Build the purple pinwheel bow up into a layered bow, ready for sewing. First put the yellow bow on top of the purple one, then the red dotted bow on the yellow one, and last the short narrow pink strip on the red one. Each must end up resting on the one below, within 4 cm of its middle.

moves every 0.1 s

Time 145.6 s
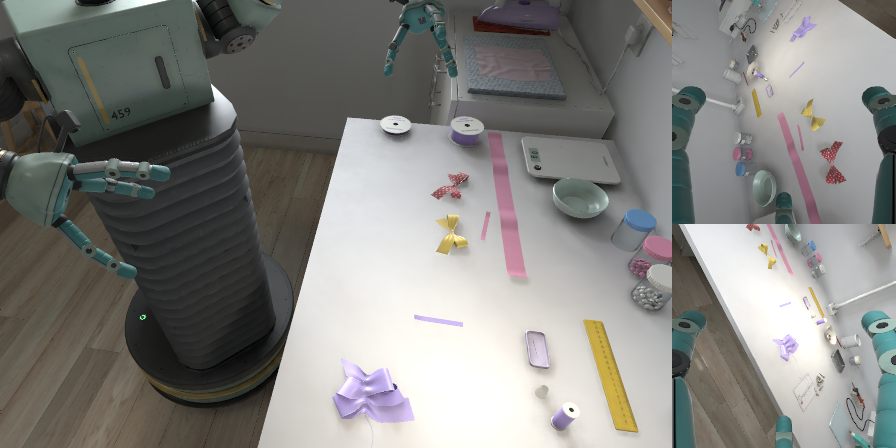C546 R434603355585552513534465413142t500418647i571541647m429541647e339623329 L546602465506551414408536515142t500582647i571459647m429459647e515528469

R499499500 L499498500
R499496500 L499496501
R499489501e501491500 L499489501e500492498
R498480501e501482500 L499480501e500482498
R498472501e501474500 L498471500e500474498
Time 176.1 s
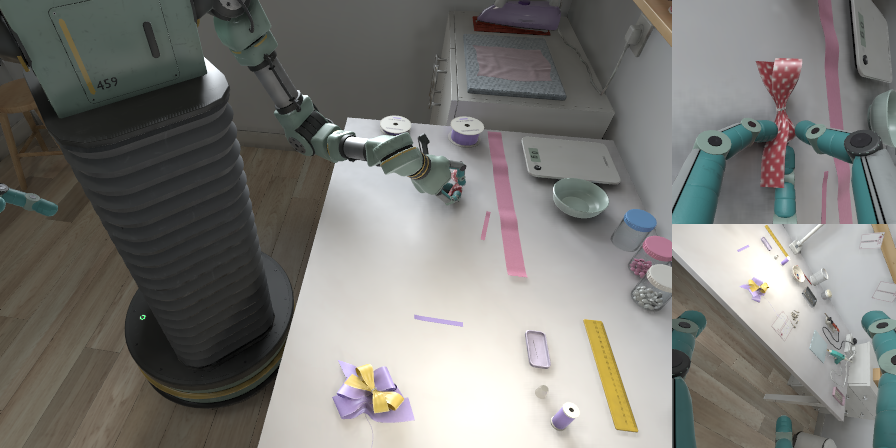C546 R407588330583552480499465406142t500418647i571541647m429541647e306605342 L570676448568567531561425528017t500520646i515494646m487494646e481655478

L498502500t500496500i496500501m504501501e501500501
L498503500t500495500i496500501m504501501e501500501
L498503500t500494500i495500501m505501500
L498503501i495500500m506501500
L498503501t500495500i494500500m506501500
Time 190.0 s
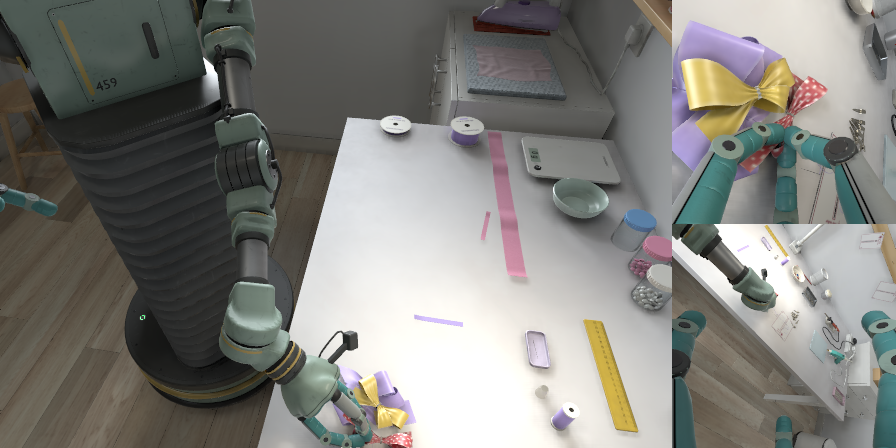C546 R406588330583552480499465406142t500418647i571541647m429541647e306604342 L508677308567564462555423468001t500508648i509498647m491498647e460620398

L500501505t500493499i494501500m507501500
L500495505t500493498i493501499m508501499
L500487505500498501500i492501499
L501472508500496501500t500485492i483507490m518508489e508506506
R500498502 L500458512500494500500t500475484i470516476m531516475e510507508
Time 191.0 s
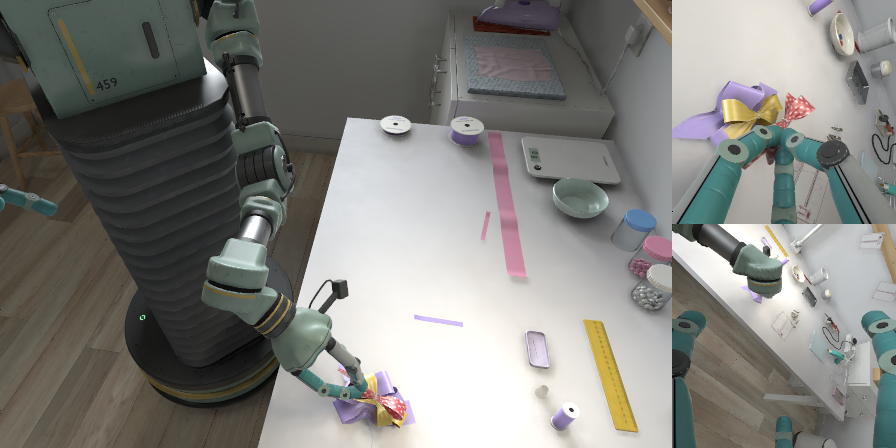C546 R406588330583552480499465406142t500418647i571541647m429541647e306604342 L506658320570564470559423475000t500503648i506496649m493496649e466630407

hold
hold
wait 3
L500498501
hold
hold
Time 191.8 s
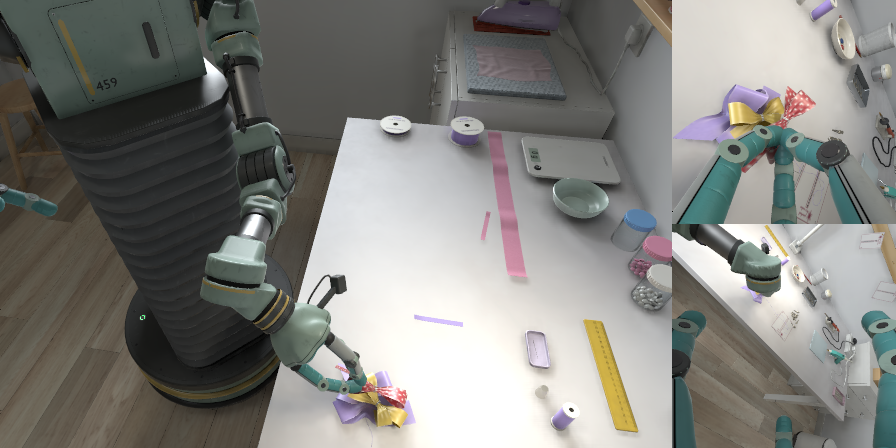C546 R407588330583552480499465406142t500418647i571541647m429541647e306604342 L506658321571564471559423475000t500503648i506496649m493496649e466631408

L500498501
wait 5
L500504501500496500500t500474481i468519471m533519470
L500510500500493500500t500477485i471517476m530517476
L500515499500488500500t500479487i474515480m527516479
L500516499500486500500t500481489i476514482m525514482
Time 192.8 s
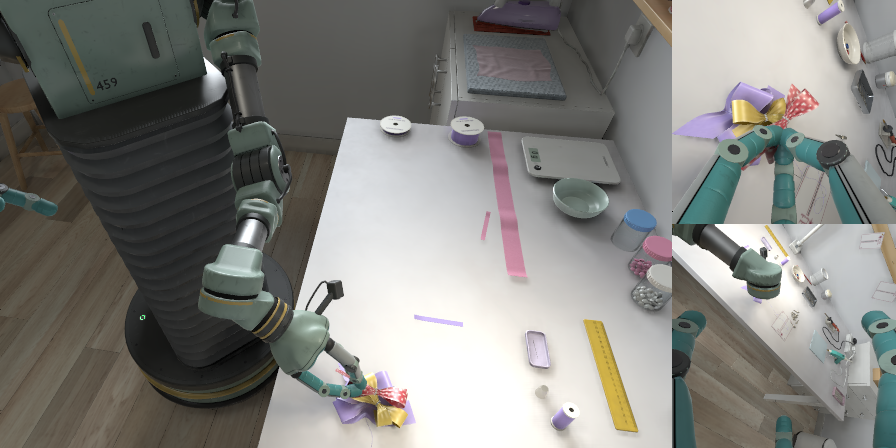C546 R407588330583552480499465406142t500418647i571541647m429541647e306604342 L507661321573564476561423480000t500503648i507496649m493496649e464628405

L500516499500486500500t500482490i477513484m524514483
L500514500499489500500t500483490i478513484m523513484
L500512502499493500500i479512485m522512484
L500510503t500484491i480512486m521512486
L500506503
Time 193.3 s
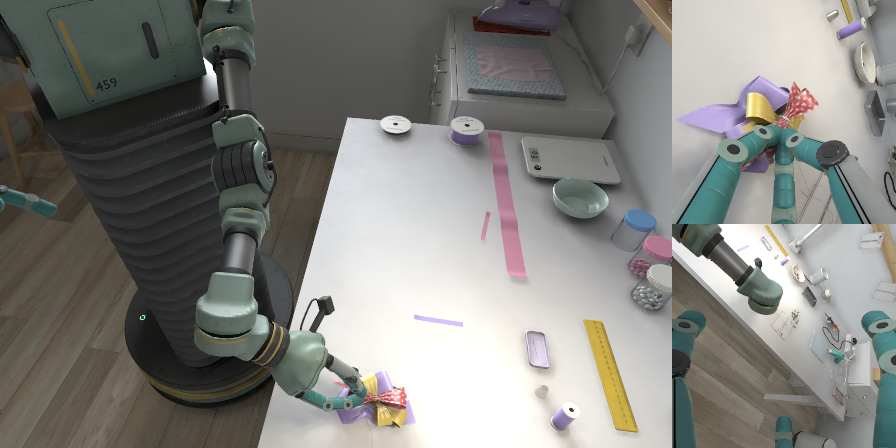C546 R406588329583552480499465406142t500418647i571541647m429541647e306604342 L507668320576564487563423489000t500503648i507496649m493496649e459620398

Lm521512486
Lt500485491i481512487
Lm520511486
Li481511487
Lt500485492m520511487
hold
hold
L500498503
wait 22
L501498503t500488493i484510489m518510488
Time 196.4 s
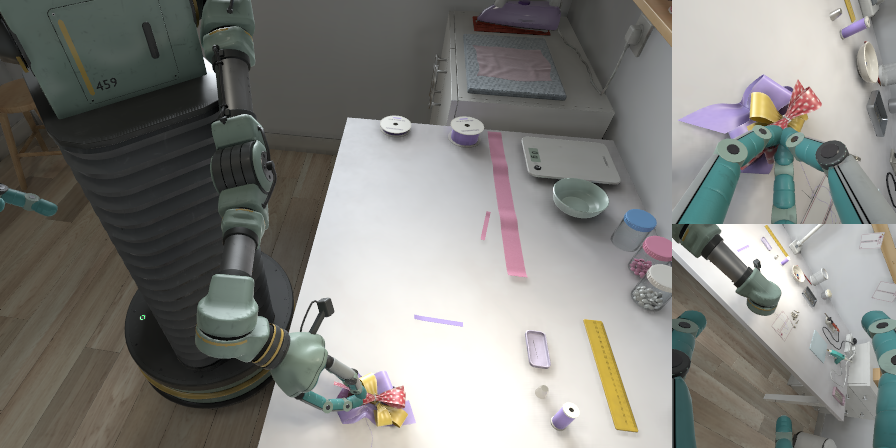C546 R407588330583552480499465406142t500418647i571541647m429541647e306604342 L507669320576564487563423489000t500503648i507495649m492496649e458620398

L501497503t500506498i499501495m502501495
L501496503t500530501i521488499m479488499
L501494502t500540499i528484498m472483498
L501494502t500533500i530482500m470482500
L502493502t500518498i519489499m481489499
